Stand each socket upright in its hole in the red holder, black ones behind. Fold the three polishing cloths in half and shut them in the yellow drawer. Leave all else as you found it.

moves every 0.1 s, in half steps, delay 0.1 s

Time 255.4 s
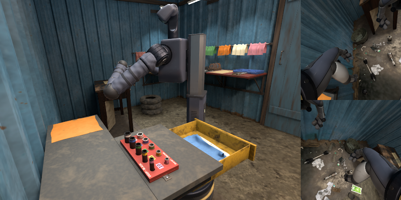C517 R451570607500600500404500528050t515514624i524580625m506580625r490540566l479539559e532555647 L429570565500600500580500439051t515486624i524420625m506420625r490460566l478460559e443552474

B501500505
B499500514
R501498497 B500500526
R497500497 L497502497 B500500537
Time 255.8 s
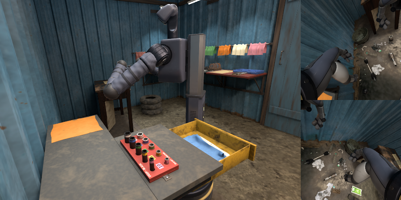C517 R449569605499600500403500526050t515514624i524580625m506580625r490540566l479539559e529555648 L428569562500600500581500441051t515486624i524420625m506420625r490460566l478460559e442552473

B500500547
B500500555
R501498497 B500500563
B500500570
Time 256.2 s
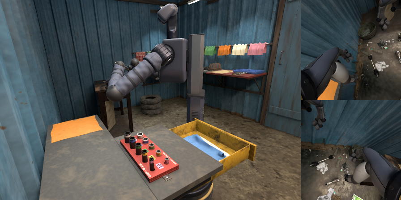C517 R439569590500600500401500511050t515514624i524580625m506580625r490540566l479539559e513555644 L425569544500600500589500454051t515486624i524420625m506420625r490460566l478460559e450552459

L499500498 B500500575
B500500578
R499500498 B500500580
B500500581
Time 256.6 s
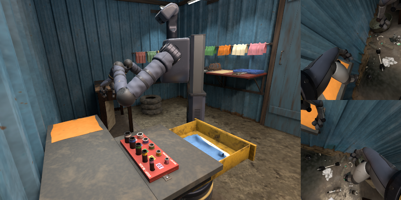C517 R428569563500600500401500489050t515514624i524580625m506580625r490540566l479539559e490555633 L425570515500600500597500475051t515486624i524420625m506420625r490460566l478460559e468552439

B500500580
B500500577
B500500573
B500500567
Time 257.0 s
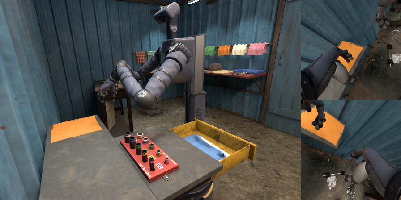C517 R424569534500600500406500466050t515514624i524580625m506580625r490540566l479539559e467555616 L432570487500600501600500498051t515486624i524420625m506420625r490460566l478460559e492552423

B500500560
R501500502 B500500551
B500500542
R499500504 L499500503 B500500532
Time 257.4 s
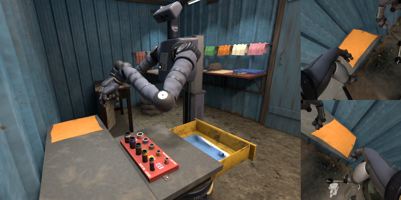C517 R425569513500600500413500451050t515514624i524580625m506580625r490540566l479539559e453555600 L441569467500600501599500515051t515486624i524420625m506420625r490460566l478460559e512552414

B500500521
B500500509
R501500502 L499498503
hold
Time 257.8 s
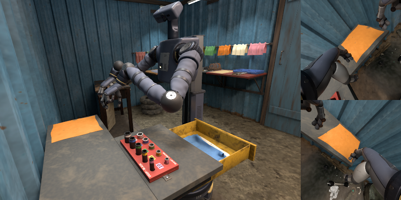C517 R426569507500600500416500446050t515514624i524580625m506580625r490540566l479539559e448555593 L444570462500600500598500520051t515486624i524420625m506420625r490460566l478460559e520552412

L501500502
hold
hold
R493502498 L495502497
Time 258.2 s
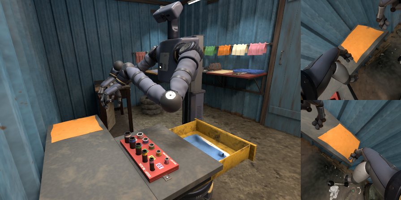C517 R426569507500600500416500446050t515514624i524580625m506580625r490540566l479539559e448555594 L444569462500600500598500520051t515486624i524420625m506420625r490460566l478460559e520552412

R484504495 L485504494
R468506487500498500500 L472508491500498500500
R456510481500496500500 L459510484500496500500
R440516478500494500500 L445516481500494500500
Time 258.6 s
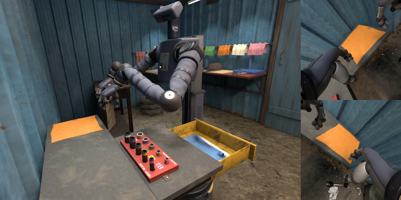C517 R421570505500600500416500446050t515514624i524580625m506580625r490540566l479539559e448555593 L440571461500600500598500521051t515486624i524420625m506420625r490460566l478460559e519552413

R428520474500494500500 L433518476501494502500
R421520472498494501500 L430520475499494503500
R420520470499494503500 L430520473498494501500
R423520471499494503500 L428520474498494501500
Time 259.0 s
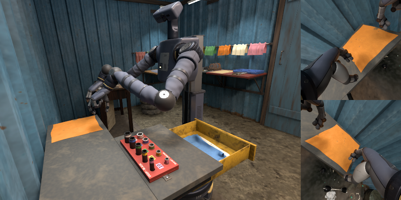C517 R406575500500600500419500442050t515514624i524580625m506580625r490540566l479539559e446553588 L426575456500600500597500525051t515486624i524420625m506420625r490460566l478460559e513551416

R420520470499494503500 L428518474501494502500
R420520470498494501500 L428520476501494502500
R420520470498494501500 L430520475499494503500e463486523
R425520472499494503500 L433522476499494503500e464484525
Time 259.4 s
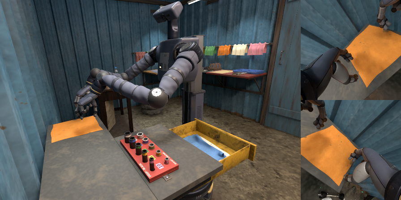C517 R389579493500600500421500438050t515514624i524580625m506580625r490540566l479539559e443551580 L410579450500600500596500529051t515486624i524420625m506420625r490460566l478460559e506550421

R433524476501494502500 L440522478499494503500
R449528479 L454526484499494503500
R463530485499498503500 L468530487
R478536491 L478536491
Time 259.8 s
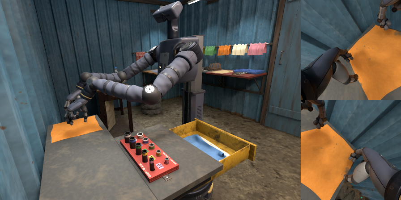C517 R376585488500600500424500436050t515514624i524580625m506580625r490540566l479539559e441546570 L399584446499600499594501533051t515486624i524420625m506420625r490460566l478460559e499547427

R485538494 L485540494
R492542494 L492542496
R494540496 L495540497
R497530499500500500500 L497530499
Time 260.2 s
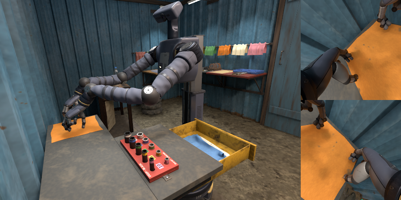C517 R373593487499600499424499435050t515514624i524580625m506580625r490540566l479539559e442547566 L396593445499600499594501533051t515486624i524420625m506420625r490460566l478460559e497549430

R499520498 L497520499
R500512500 L500512500
R500510500 L500510500
R500508500 L500508500
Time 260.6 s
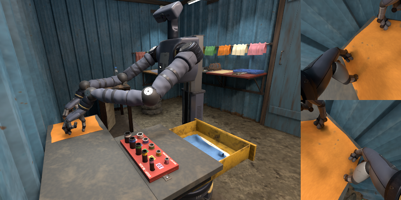C517 R373597487499600500424499435050t515514624i524580625m506580625r490540566l479539559e443549564 L395597445498600499594502533051t515486624i524420625m506420625r490460566l478460559e497550432

R500508500 L500508500
Rt501500500
hold
Rt501499500
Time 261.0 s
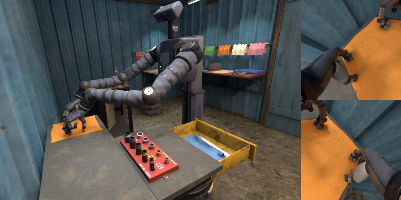C517 R373598487499600500424499435050t515514624i524580625m506580625r490540566l479539559e443549564 L395598445498600499594502533051t515486624i524420625m506420625r490460566l478460559e497550432

hold
Rt501504500i500496500m500496500 Lt500495500i500504500m500504500
Rt501505500i500495500 Lt500494500i500505500m500505500
Rm500496500 Li500505500m500505500
R500506500i500496500m500496500 Li500505500m500505500
Rt500505500i500496500m500496500 Lt501495500i500505500m500505500
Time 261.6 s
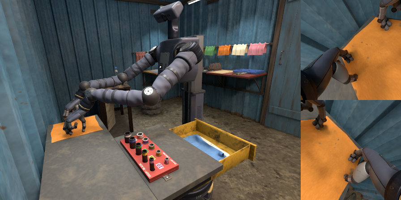C517 R373598487499600500424499435045t515515624i524576625m506576625r490540566l479539559e443549564 L396598445499600499594502533045t514484624i524424625m506425625r490460566l478460559e497551432

Ri500496500m500496500 Li500505500m500505500
Rt501500500i500496500m500496500 Lt501500500i500505500m500505500
Ri500496500m500496500 Li500505500m500505500
Ri500496500m500496500 Li500505500m500505500
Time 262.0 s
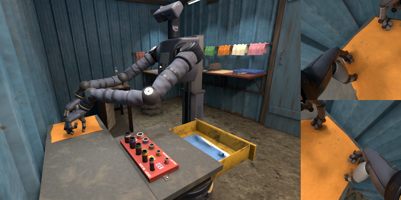C517 R373598487499600500424499435040t514516624i524571625m506572625r490540566l479539559e443549564 L396598445499600499594501533039t514484624i524430625m506431625r490460566l478460559e497551432

Ri500496500m500496500 L499506498i500505500m500505500
Ri500496500m500496500 Li500505500m500505500
Ri500496500m500496500 Li500505500m500505500
Ri500496500m500496500 Li500505500m500505500
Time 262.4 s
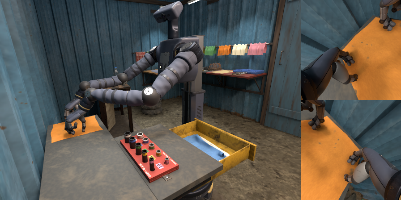C517 R373598487499600500424499435036t514515624i524566625m506567625r490540566l479539559e443549564 L396598445499600499594502533033t515485624i524437625m506437625r490460566l478460559e497551432

Ri500496500m500496500 Li500505500m500505500
Ri500496500m500496500 Li500505500m500505500
Ri500496500m500496500 Li500505500m500505500
Ri500496500m500496500 Li500506500m500505500
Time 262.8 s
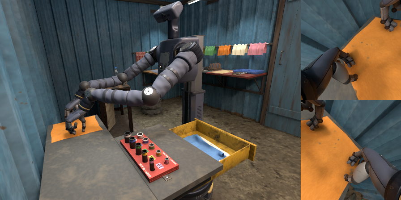C517 R373598487499600500424499435031t514515624i524561625m506562625r490540566l479539559e443549564 L396598445499600499594502533028t515485624i524442626m506443625r490460566l478460559e497551432

Ri500495500m500496500 Li500506500m500505500
Ri500494500m500496500 Li499506499m500506499
Ri500494499m500496500 Li499506498m500501499
Ri499498499m500496500 Lt501487498i499504498m500505497r500500499
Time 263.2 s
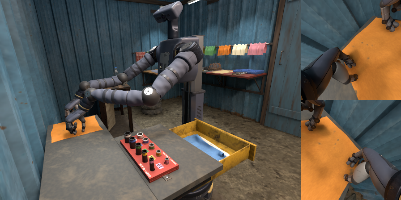C517 R372597487499600499424499435028t515515624i524558626m506557625r490540566l479539559e443549564 L395597444498600499594502533023t515485624i524449626m506446626r490460566l478460559e497550432

Rm500496500 Lt501478497i498506498m499508496r500500497l501500498
Rm500496500 Lt502473494i498507497m499510495
Rm500495500 Lt502478495i498508497m499508496r500500497l501500497
Rm500495500 Lt500503502i502497501m501497503r500500502l500501502
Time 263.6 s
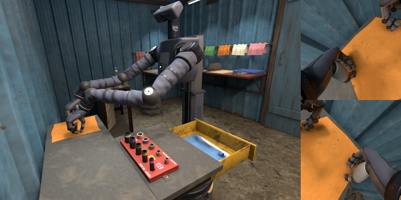C517 R373598487499600499424499435023t514516624i523556625m506552625r490540566l479539559e443549564 L396598445499600499594502533000t515468622i522456623m505454622r490460564l479460558e498551432

Rt501504500i500501500m500497500 Lt500503503m501497504
Rt501513499i500496499m499497498r500500499l500500499 Lt500501503
Rt501522497i499492498m499493496r500500497l500500497 Lt500498502i500499501
Rt502526494i498489496m499490494l501500497 Lt500497501m500500501
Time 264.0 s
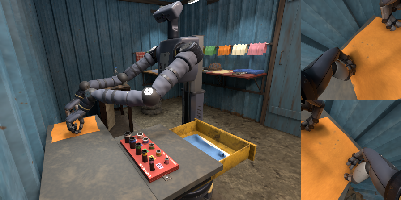C517 R373598487499600499424499435019t515519624i523556625m506549625r490540566l479539559e443549564 L395598444498600499594502533000t515466623i524453624m506454624r490460566l479461559e498551432

Rt502523494i498491497m499492496r500500497 Lt500495500
Rt501514496i499493498m499494498r500500497l501501498 Lt500494500
Rt499496503i502503503m500504504r500500503l500500503 Lt500493500
Rt498496504i502503503 Lt500492500
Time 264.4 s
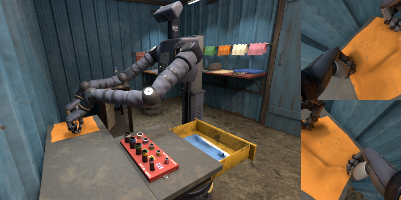C517 R373598487499600499424499435000t517538621i522547622m505542621r490540562l479540556e443549564 L396597445498600499594502533000t515464625i524453625m506454625r490460566l479461560e498551432

Rt499499503i501501502 Lt500491499
Rt499502501i501498500 Lt500490498
Rt499504501 Lt501486495i498505498m499505497r500500499l500499499
Rt499505500 Lt502478491i497509496m499509495r500500497l501500497
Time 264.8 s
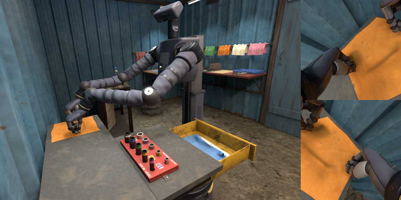C517 R373598487499600499424499435000t516537624i524548625m506545625r490540566l479539559e443549564 L396597445498600499594502533000t515462626i524452625m506452626r490460566l479461560e498551432

Rt499506500 Lt503474488i496511495m499511493
Rt499508499 Lt503475489r500500497l501500497
Rt499508499 Lr500500497l501500497
Rt500511496i498496498m500496498r500500499
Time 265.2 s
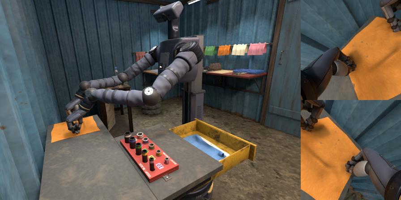C517 R373597487499600499424499435000t516538626i525548625m506547626r490540566l479539559e443549564 L396598445498600499594502533000t515458625i524453624m505454625r490460563l479461557e498551432

Rt501519493i496492497m499493496r500500497l500500497 Lr500500497l500500498
Rt502525488i495489495m499490493 Lr499500497l500500498
Rt502525489r500500497
Rt502523490m500491495r500500497l501501498 Lr500499498l500499498
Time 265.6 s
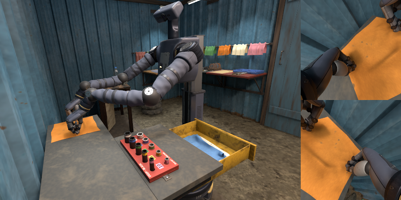C517 R373597487499600499424499435000t515542625i524548625m505545625r490540564l479539557e443549564 L396598445498600499594502533000t515457624i524453625m504455624r491460559l479461554e498551432

Rl501501498
R497502499r500500497l501501498 L497502499r500499499l500499499
Rm500492495r500500497l500500498 Lr499499499l500499499
Rl500500498
Rr500501497l500500498 Lr500499499l500499499
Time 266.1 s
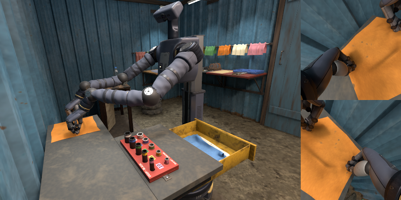C517 R373598487499600499424499435000t515543624i523548625m505544624r490540560l479540554e443549564 L396598445498600499594502533000t515457624i524453625m504455624r490459557l479460552e498551432

Rl500501498 Lr500498499
Ll500499500
Rr499501499l500501499
hold
Rr499501499
Rr500502499
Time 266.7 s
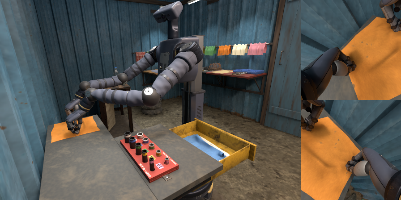C517 R373598487499600499424499435000t515543624i523548625m506544624r490543556l478542551e443549564 L396598445498600499594502533000t515457624i524453625m504455624r490457556l478458551e498551432

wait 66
R500500500 L500500500
R500496500 L500496500
R500492500 L500492500
R500488500 L500488500
R500484500 L500486500
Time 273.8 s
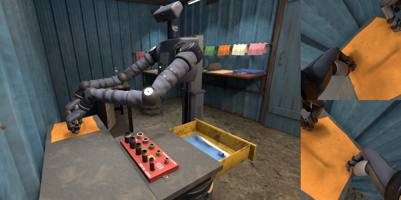C517 R373597487499600500424499435000t515543624i523548625m506544624r490543556l478542551e443549565 L396597445498600499594502533000t515457624i524453625m504455624r490457556l478458551e498551432

R500486500 L500486500
R500492500 L500490500t501500500i500499500m502497501
R500498500t500501500i500502500m501506501r500499502l500499501 Lt500501500i500496501m502495501r500502504l501501503
Rr500498505l501498504 Lm501495501r500502506l501502505
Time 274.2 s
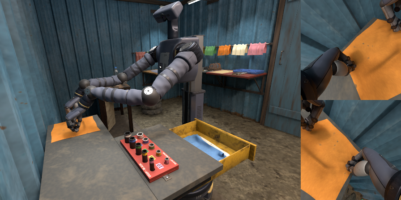C517 R373594487499600499424499435000t515543624i523548625m506544624r490543556l478542551e442548565 L396594445498600499594502533000t515457624i524453625m505454625r490457556l478458551e497550431

Rt500505498i499499499m500503500r500498506l501498505 Lt499497499i500499500m500498500r500502506l501502506
Rt500510496i499495498m500498498r500500501l501500500 Lt499495498i499501499m500500499
Rt499504499i499497499m500499500r500501497 Li499502499m500501499r500500501l500500501
Rt500503499m500501500r500501498l500501498 Lr500500499l500500499
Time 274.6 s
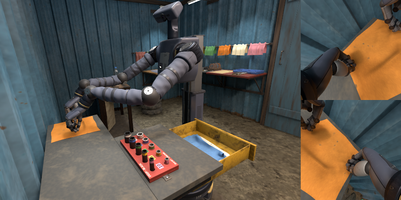C517 R373594487499600499424499435000t516543624i524551626m506548624r490541561l479540555e442548565 L396594445498600499594502533000t515458624i524449625m506450625r490459562l479460557e497550431

hold
Rt500502498i500498499m499501500r500499502l500500502 Lt500496499l500500498
Rt500503498r500499502 Lr500499499
Lm500501500
